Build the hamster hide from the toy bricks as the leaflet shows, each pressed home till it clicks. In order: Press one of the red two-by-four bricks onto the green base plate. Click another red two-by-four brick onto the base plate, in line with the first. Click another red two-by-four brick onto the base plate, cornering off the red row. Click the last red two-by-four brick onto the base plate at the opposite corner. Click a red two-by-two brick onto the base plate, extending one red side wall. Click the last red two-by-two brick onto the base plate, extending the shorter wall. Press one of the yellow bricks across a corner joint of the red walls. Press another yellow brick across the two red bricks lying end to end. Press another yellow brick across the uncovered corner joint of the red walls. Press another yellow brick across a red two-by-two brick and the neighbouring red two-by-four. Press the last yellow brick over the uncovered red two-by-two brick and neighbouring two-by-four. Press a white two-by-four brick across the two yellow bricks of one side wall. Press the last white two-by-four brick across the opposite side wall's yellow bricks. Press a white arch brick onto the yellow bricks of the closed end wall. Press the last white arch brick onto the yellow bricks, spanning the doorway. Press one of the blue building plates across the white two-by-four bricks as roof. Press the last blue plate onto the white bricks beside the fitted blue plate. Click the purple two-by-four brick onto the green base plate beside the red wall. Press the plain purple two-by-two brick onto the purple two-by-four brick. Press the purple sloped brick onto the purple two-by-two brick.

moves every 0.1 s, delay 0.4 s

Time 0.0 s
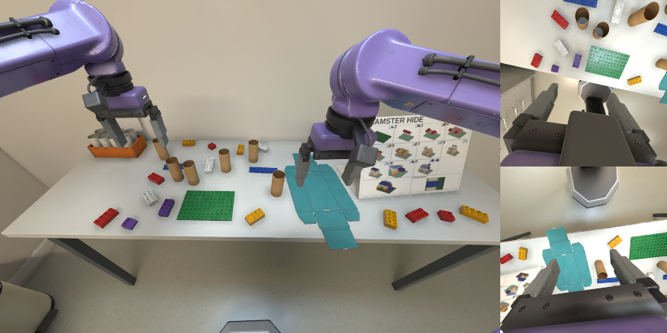C543 R539573314500600500400500498094e607532266 L432566341500600500600500502094e398527266

hold
R500498500 L500498500
R500494500e500494500 L500494500e500494500
R500487500e500487500 L500487500e500487500
R500479500e500479500 L500479500e500479500
R500473499e500474499 L500473499e501474500
R500468499e499471499 L500468500e502472500
R500468500e499471499 L500468500e502471500
R500471500e499472500 L500470500e501472500
R500473500e500473500 L500473500e500473500
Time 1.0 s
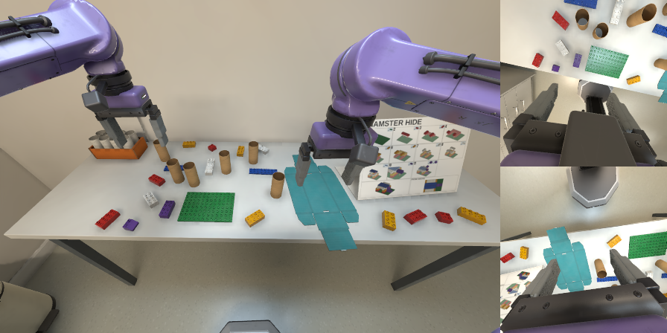C543 R539573314500600500400500498094e606531266 L432566341500600500600500502094e398526266

R500474500e500473500 L500474500e500473500
R500473500e500473500 L500474500e500473500
R500473500e500473500 L500473499e500473500
R500474500e500473500 L500473499e500474500
R500474500e500474500 L500474500e500474500
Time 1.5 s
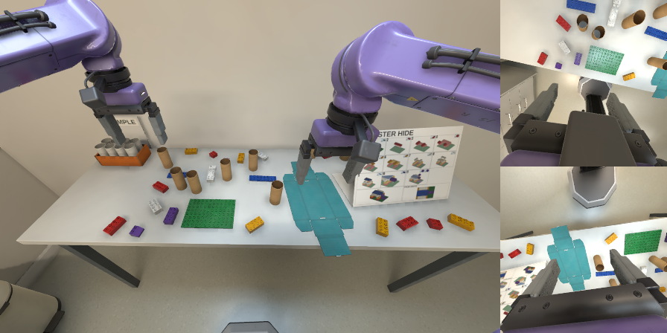C543 R539572314500600500400500497094e606531266 L432564341500600500600500502094e398526266

R500474500e500474500 L500474500e500474500
R500473500e500474500 L500474500e500474500
R500475500e500474500 L500474500e500474500
R500475500e500474500 L500475500e500474500
R500476499e501475501 L500476500e499475500
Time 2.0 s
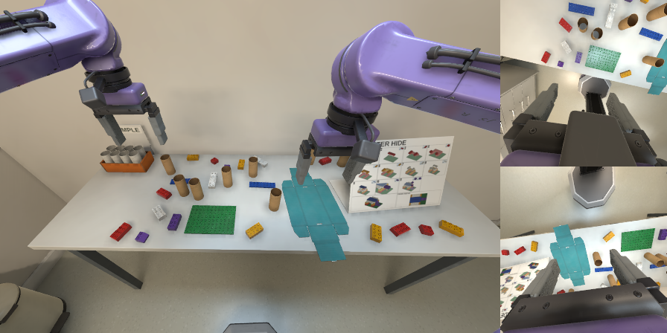C543 R539572314500600500400500498094e606531266 L432564340500600500600500502094e398526266

R500479500e502477502 L500480500e497476500
R500486500e502483502 L500486500e497482500
R500493500
hold
L500499500
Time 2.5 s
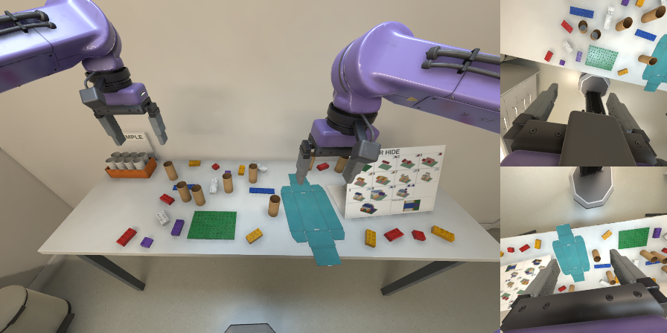C543 R539572314500600500400500498094e606531266 L432565341500600500600500502094e398526266

hold
hold
hold
R504502503 L498504500
R509506507500501500500 L495511500500499500500
R519514515500503500500 L490524499500497500500
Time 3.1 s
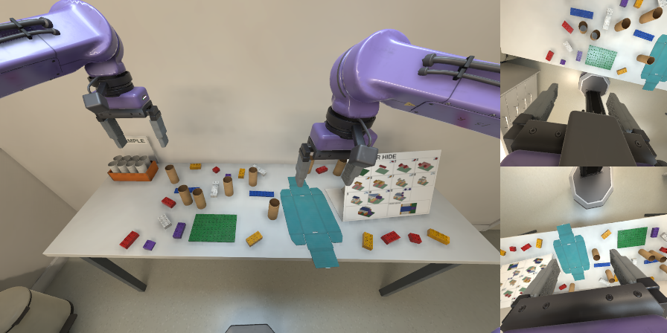C543 R539573314500600500400500498094e607532266 L432566341500600500600500502094e398527266

R527521522500504500500 L486536499500495500500
R536529529500505500500 L481548498500494500500e476520497
R541534532500506500500 L478555498500493500500e473524497
R544538534500506500500 L476559498500493500500e473527497
R544540534500506499500 L476560498500493500500e476526497
R543541534501506499500 L478556498500493500500e480524497
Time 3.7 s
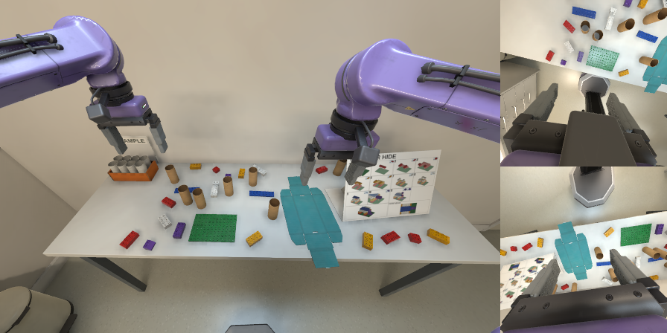C543 R544577318500600500400500500094e609535267 L430573340500600500600500505094e395529265

R541542532501506499500 L482549498500494500500e484521498
R538540529501505500500 L486537499500496500500
R534537526501504500500 L491525499
R525528519501503500500 L495513499500499500500
R517519513
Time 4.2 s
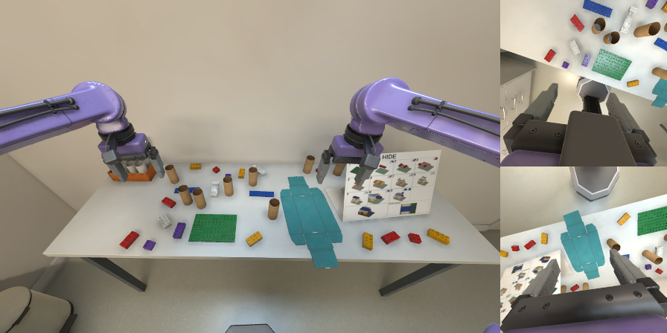C543 R562593332500600499400500509094e616546268 L420597340500600500599500515094e384540264

R508509507
R503503503500501500500
hold
hold
hold
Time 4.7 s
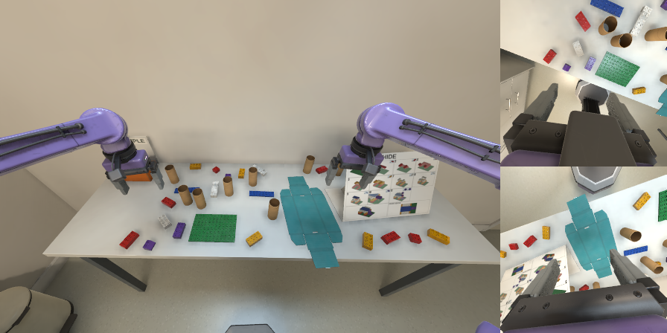C543 R575607342500600500401500514094e618553270 L416608339500600500598500519094e381544263

B503500500
B512500500
B526500500
B540500500
B551500500
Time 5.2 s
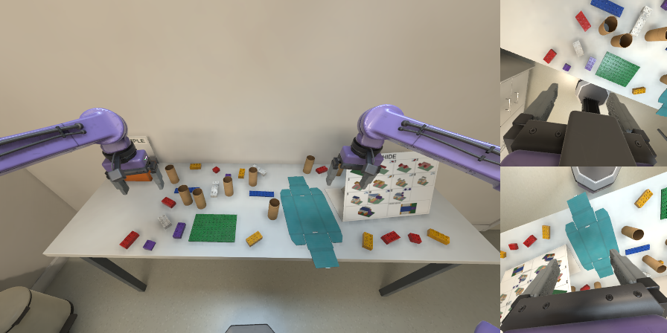C543 R576608343500600500401500515094e619553270 L416608339500600500598500519094e381544263

L500503506 B560500500
B566500500
B569500500
B567500500
B563500500
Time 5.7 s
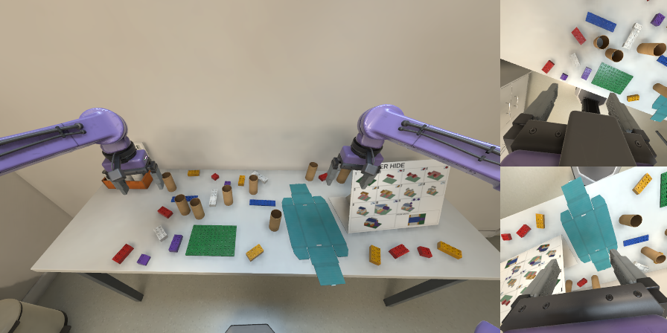C543 R576608343500600500401500515094e619553268 L416608339500600500598500519094e381544261

B556500501
B546500501
B533500500
B519500500
B507500504
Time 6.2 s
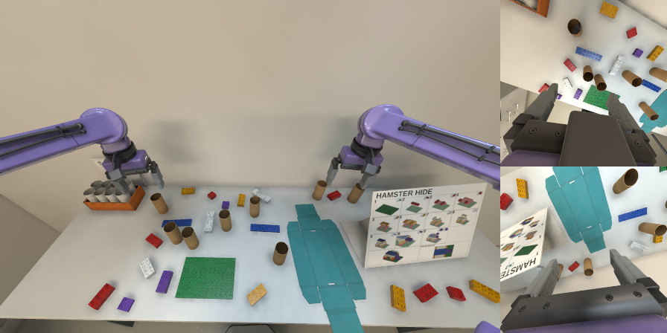C543 R576608343500600500401500515094e619553267 L416608339500600500598500519094e381544260

B501500517
B499500536
R498499500 L498500499 B500500554
R496500503500500499500 L496502501 B500500562
B500500560
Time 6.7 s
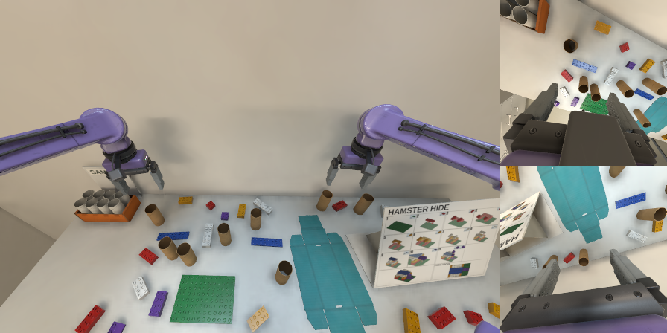C543 R576608343500600499401500515094e618553269 L416608339500600500598500519094e381544263

B500500549
L502498498 B500500531
R504500497
L504499501
hold
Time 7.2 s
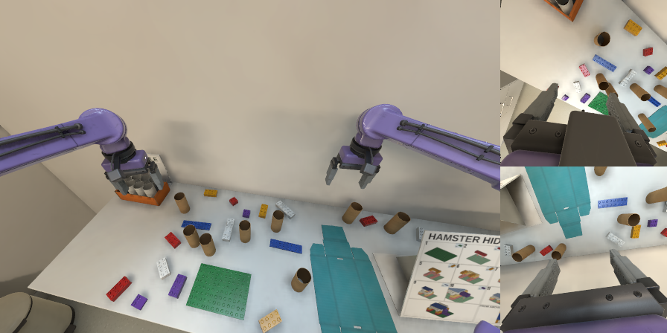C543 R576608343500600500401500515094e620553268 L416609339500600500598500519094e382544265

hold
L499500500
hold
hold
hold
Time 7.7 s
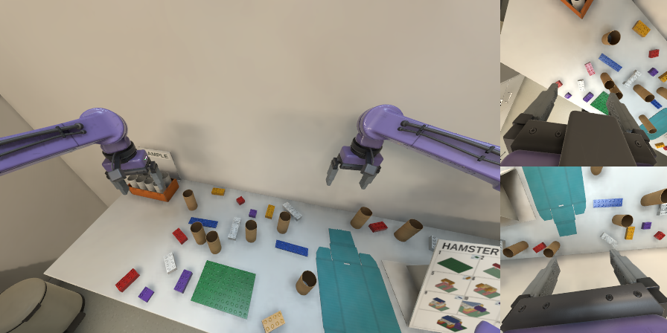C543 R576608343500600500401500515094e618553270 L416608339500600500598500519094e380544263

hold
hold
hold
R502497497500498500460
R506494492501496500460
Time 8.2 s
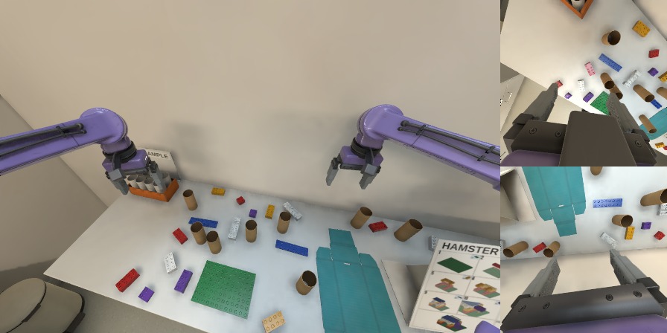C543 R576608343500600500401500515094e618553271 L416608339500600500598500519094e381544264

R513490484502492500468
R520488475503488500500
R528489464504483500500
R534493456505479500500
R538498451505475500500
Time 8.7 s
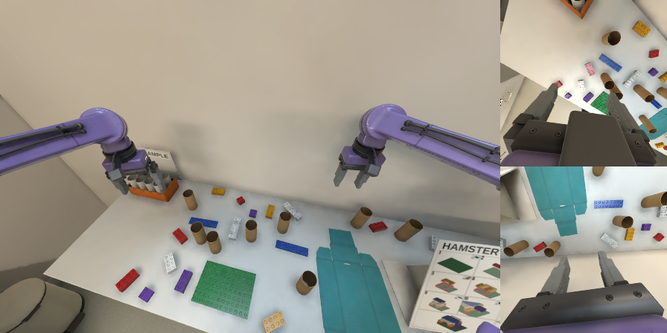C543 R577607341500600501401500512054e619553269 L416608339500600500598500519094e381544263

R540502449505474501500
R540505448505473501500
R540506447505474501500
R540506447505473501500e494567448
R540506447504473502500e489552445
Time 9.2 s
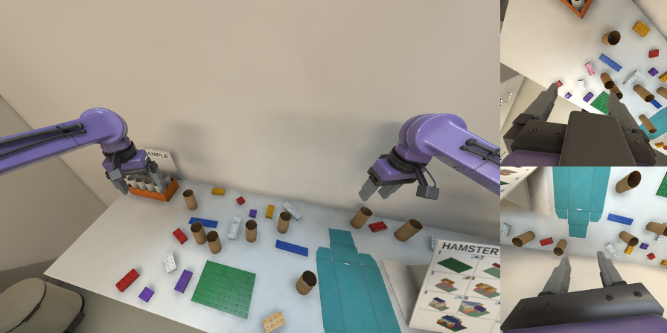C543 R590604325499600508401500485051e630565252 L416608339500600500598500519094e381544264

R540506446504473502500e485536442
R540506445503474503500e483522441
R540507445503474503500e480514441
R540508446503474503500e478507443
R539513447503474504500e477502448
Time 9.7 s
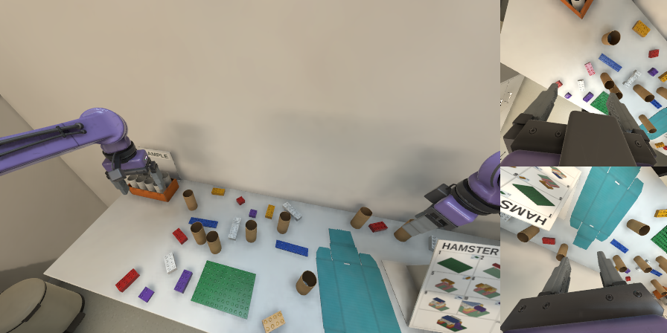C543 R606606303491598515415500448051e631595229 L416608339500600500598500519094e381544264

R537518448503475504500e476498453
R535526451502476504500e476500459
R533533453502478504500e476501465
R531540456501479504500e478504473
R530544458501480504500e480504477
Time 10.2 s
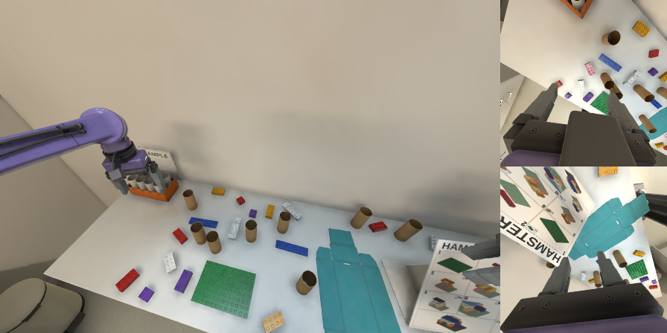C543 R623610281480597515440500420051e622602205 L416608339500600500598500519094e381544264

R529547460501481503500e483504483
R528548461501481503500e486503486
R527548461501482503500e489503490
R527548461500481503500e493502494
R527549461500482503500e497502498
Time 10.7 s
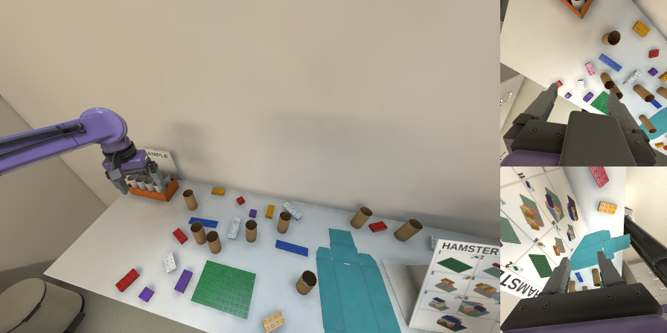C543 R636625261469595510469500405051e612603191 L416608339500600500598500519094e381544264

R526549463500482503500e500502501
R523547467500484503500e502503504
R520542472500487502500e503504505
R514532480500490501500e503504505
R509522488500494500500e502503504
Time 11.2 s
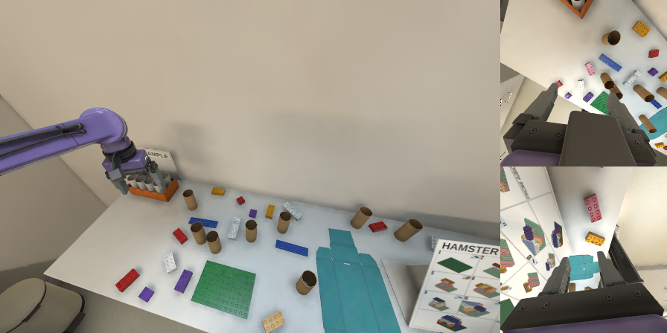C543 R648646245462593502495500400051e608604187 L416608339500600500598500519094e381544264

R505511494
hold
R500501500500499500500
hold
hold
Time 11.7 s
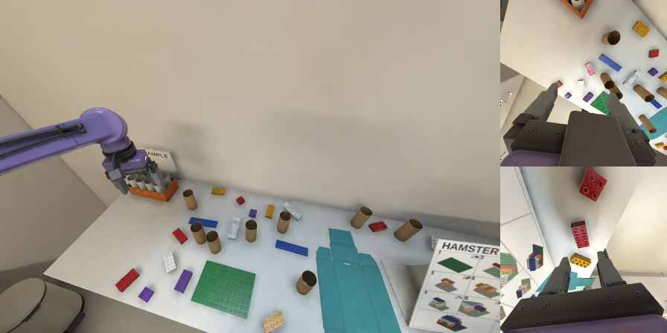C543 R654661235459591496511500401051e608606188 L416608339500600500598500519094e381544264

R500500500
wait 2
R500504501
R501509502e501502502
R501515502e502501502
R501518502e503499502
R500518501e503498502
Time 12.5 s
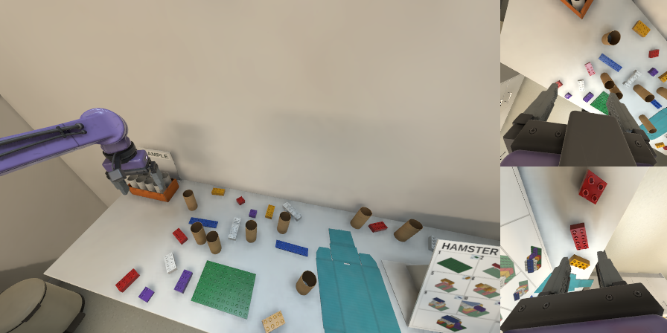C543 R655662234459591495512500401051e609606189 L416608339500600500598500519094e381544264

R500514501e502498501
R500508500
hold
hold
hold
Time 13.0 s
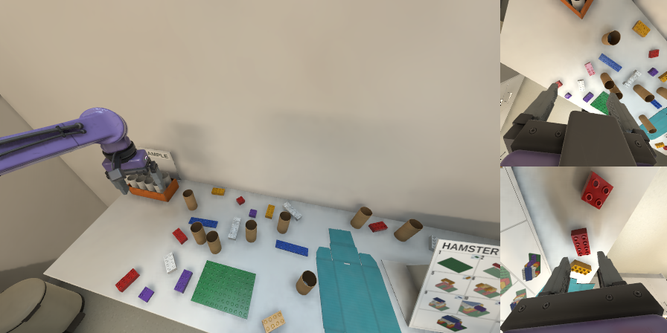C543 R655667235459591495512500401051e609606189 L416608339500600500598500519094e381544264

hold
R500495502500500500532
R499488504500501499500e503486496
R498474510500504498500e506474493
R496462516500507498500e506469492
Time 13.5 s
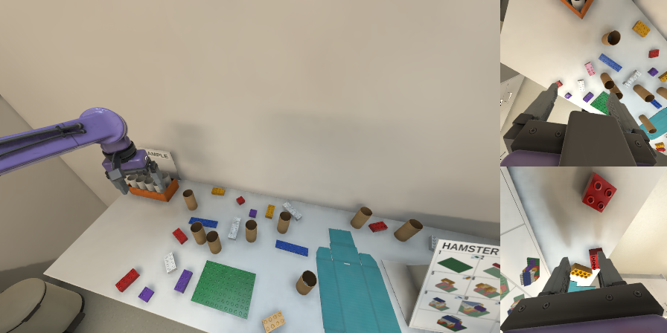C543 R655669235459591495512500401051e610606190 L416608339500600500598500519094e381544264

R494450524500511497500
R492444530500514497500
R491441534500516496500
R490441536500518496500
R490440538500518495500e505470500
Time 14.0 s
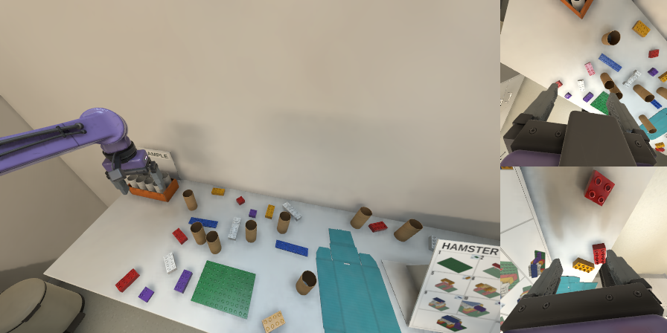C543 R654662238461592496509500400083e611599188 L416608339500600500598500519094e381544264

R490440538500519496500e508473506
R490441539500519496500e509476508
R491442539499519496500e510473512
R491445542498520495500e512471516
R492449545498521495500e514471521
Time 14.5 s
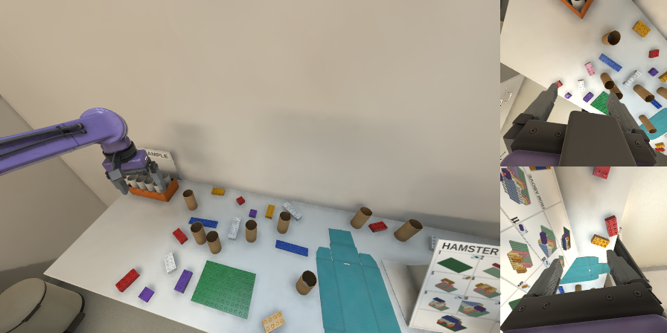C543 R651638252467594504486500401083e614585186 L416608339500600500598500519094e381544264

R492460551497524494500e517475528
R493470557497526494500
R495482563496527494500
R496491567496528494500
R496500568496527495500
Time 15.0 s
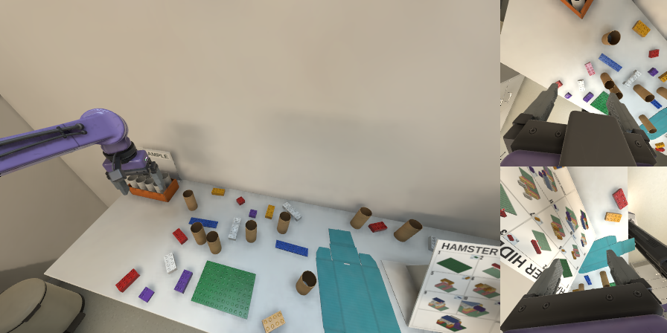C543 R647614269477597510458500409083e618573192 L416608339500600500598500519094e381544264

R495507567496526495500
R495517564496524496500
R496526559496521496500
R496538554496519497500
R495546549497516497500
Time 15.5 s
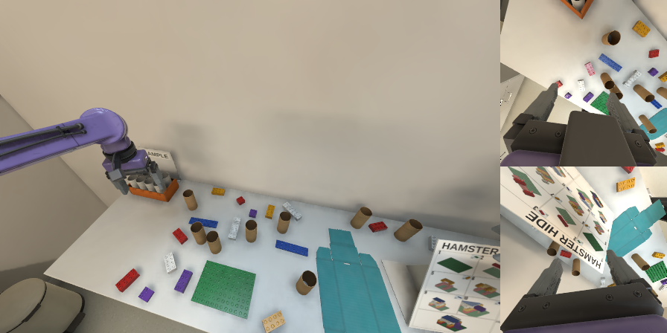C543 R645606295490599510427499432083e627566210 L416608339500600500598500519094e381544264

R494552545497515498500
R493555542497513498500
R492557540497513498500
R492558537497511498500
R493555533498510498500
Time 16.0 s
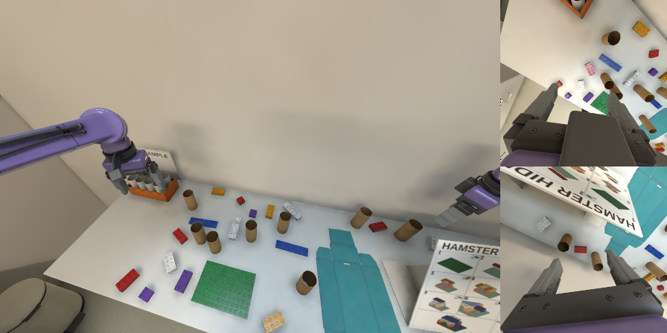C543 R643617319497600506409499458083e633572234 L416608339500600500598500519094e381544264

R494550527498508498500e490523532
R496538518499506499500e492518522
R498526511e494514513
R500513505
hold
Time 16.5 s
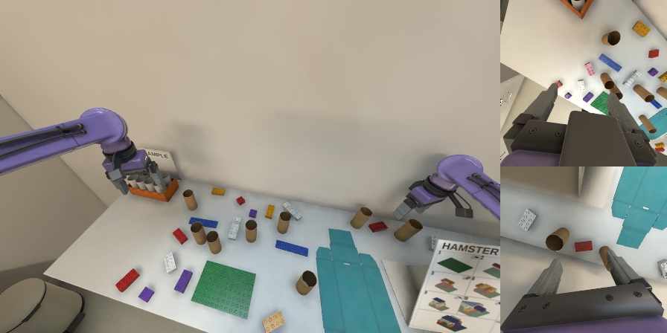C543 R639641336499600501403499475083e631583252 L416608339500600500598500519094e381544263

hold
hold
hold
hold
hold
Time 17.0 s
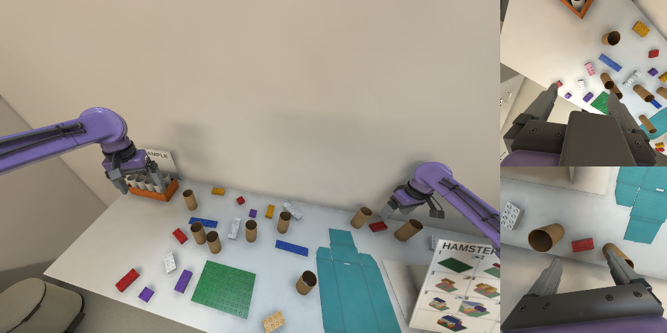C543 R638652342499600500402499481083e628588259 L416608339500600500598500519094e381544264

hold
Re501492501
Re501488501
Re501486502
Re501486502
Re501486502
Re501486502
Re500487502
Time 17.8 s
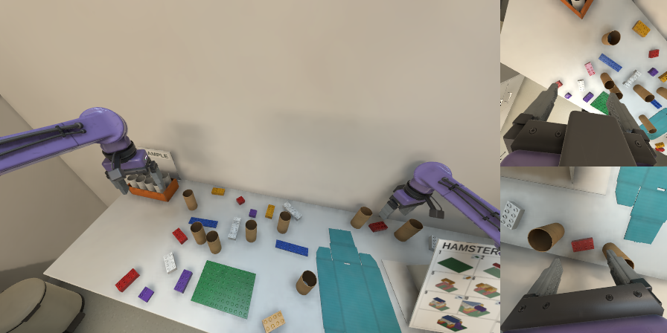C543 R638652342500600500402500480083e628587259 L416608339500600500598500519094e381544264

Re499487503 Le501498500
Re499486504 Le501498499
R500500500e499485504 Le501500499
Re498485503
Re497484505 Le499502500
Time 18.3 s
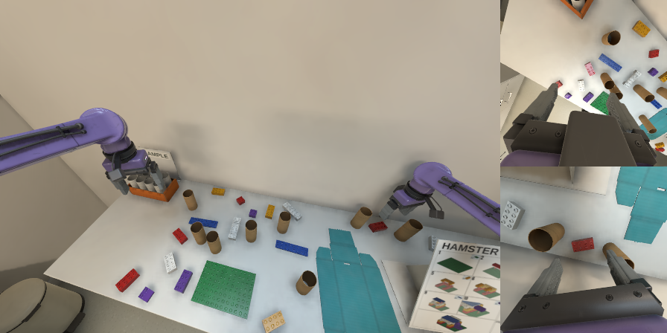C543 R638652342500600500402500480083e628581260 L416608339500600500598500519094e381544264

Re496481506
Re495480507
Re494478508
Re493478509
Re491476511
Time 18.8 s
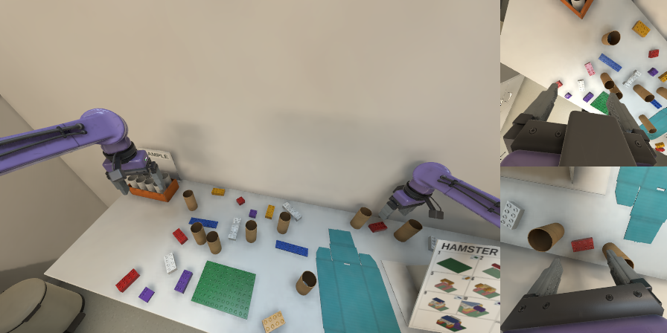C543 R638652342500600500402500480083e628575261 L416608339500600500598500519094e381544264

Re488474514
Re485472515
Re483473517
Re481475518
Re482479517
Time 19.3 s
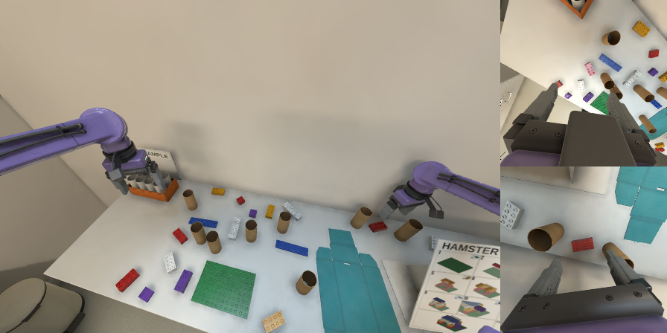C543 R638652342500600500402500480083e625566265 L416608339500600500598500519094e381544264

hold
hold
hold
hold
hold
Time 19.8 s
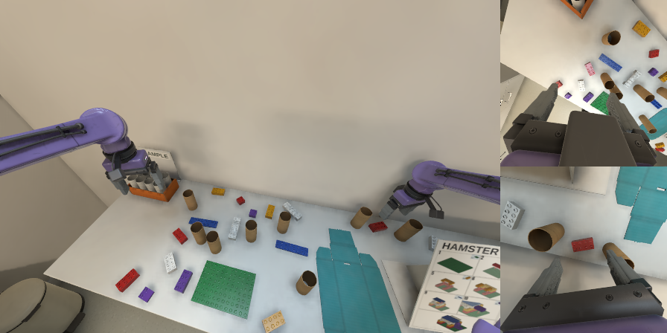C543 R638652342500600500402500480083e618555272 L416608339500600500598500519094e381544264

R501507501500501499500
R501514502
R502524502
R502530503
R502535502
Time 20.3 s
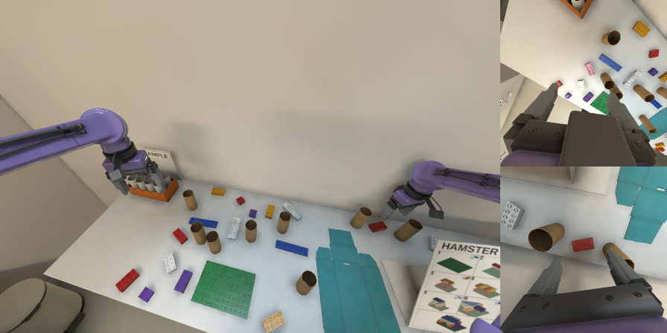C543 R638652342500600500402500480083e617554273 L416608339500600500598500519094e381544264

R501535501
R500530500
R499522500
R500512500
R500505500
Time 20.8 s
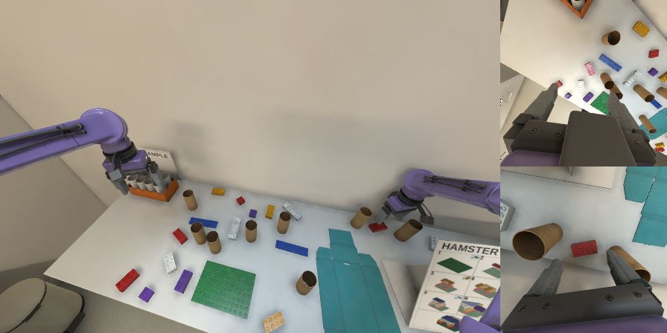C543 R639663343500600500402500481083e616559277 L416608339500600500598500519094e381544264

hold
hold
hold
R500504500
R499510500
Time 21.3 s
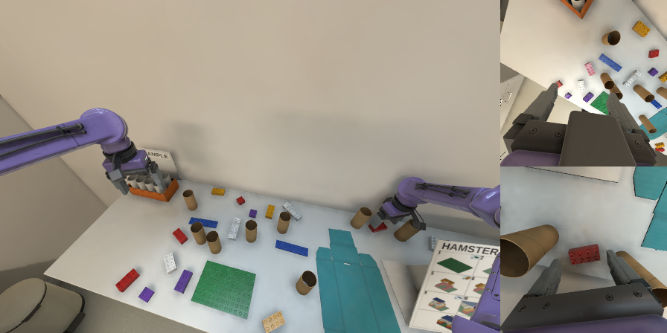C543 R639671343501600500402501481083e615565280 L416608339500600500598500519094e381544264

R499517500
R500521500
R500520500
R500516500
R500509500
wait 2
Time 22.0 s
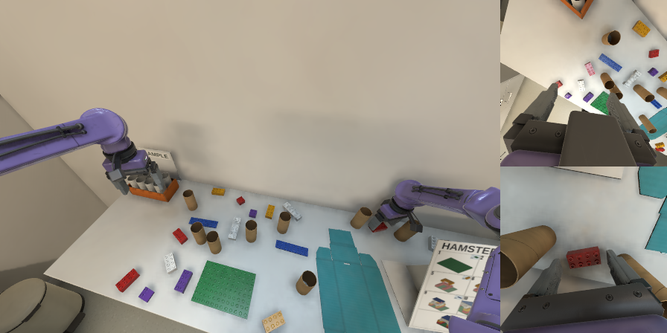C543 R639676343501600500402501481083e615568282 L416608339500600500598500519094e381544264

hold
R500500499500499500470
hold
hold
R500500500
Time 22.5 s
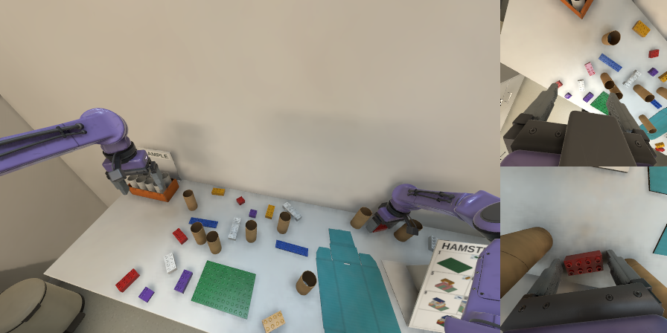C543 R639680343501600500402501481083e614571283 L416608339500600500598500519094e381544264

R500497500
R499491500
R498480500
R495466499500499500500
R493452498500497500500e506467483
R489441497500495500500e506462478
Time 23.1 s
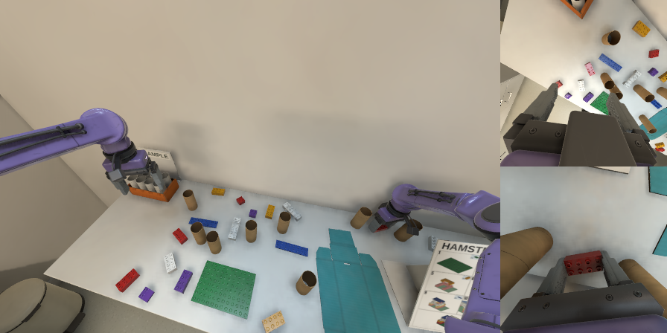C543 R639679342501600500402501480062e614571283 L416608339500600500598500519094e381544264

R483439496499492500500
R475443494499489500500
R464453492499484500500
R453466490499479500500
R444479488499475500500e495476486
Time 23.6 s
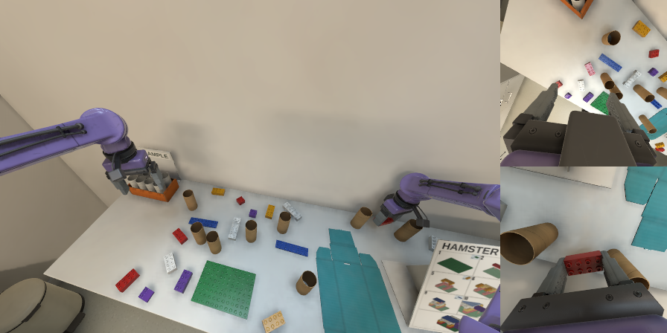C543 R636662342501600501403501477062e616560278 L416608339500600500598500519094e381544264

R437489486499472500500
R433495485499470500500
R432498485499469501500
R431499485500469501500e490489503
R431500486500470501500e490491506
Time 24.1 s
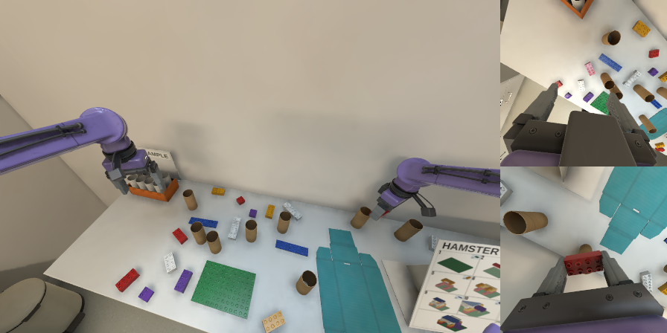C543 R619646338501600500412501452062e615544269 L416608339500600500598500519094e381544264

R431499486500470501500e487492509
R431499485500470500500e484493513
R431499485500469500500
R431500485500469500500
R432500486500470501500
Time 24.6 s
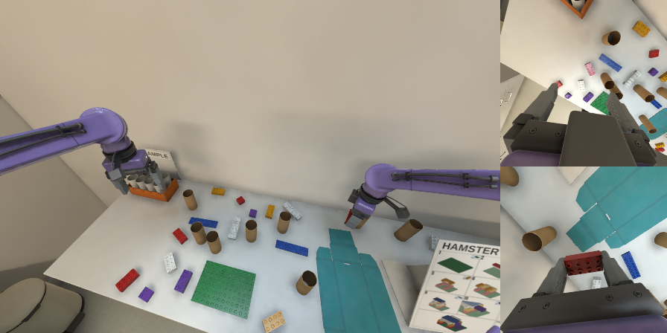C543 R590645333501600500442501418062e610538269 L416608339500600500598500519094e381544264

R432500485499470501500
R432499485500470501500e472499523
R431499485500469501500e470501524
R431499485500470501500e467503524
R431499486500470501500e463504524
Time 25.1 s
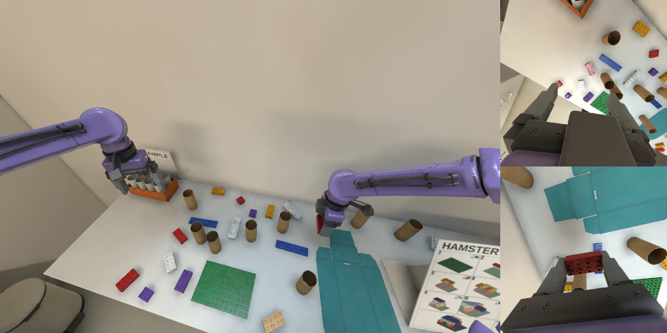C543 R561645327501600501484501401062e601535276 L416608339500600500598500519094e381544264

R431499486500470501500
R431500486500469501500
R431500486500469501500
R431500486500470501500
R431500486500470501500e456515518
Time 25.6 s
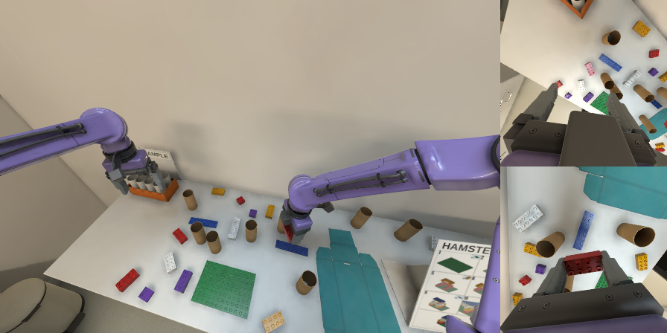C543 R531644320501600501528500404062e587535286 L416608339500600500598500519094e381544264

R431500486500470501500e455519517
R432502486500470501500
R432504487500470501500
R436511487500472500500
R441519488500474500500
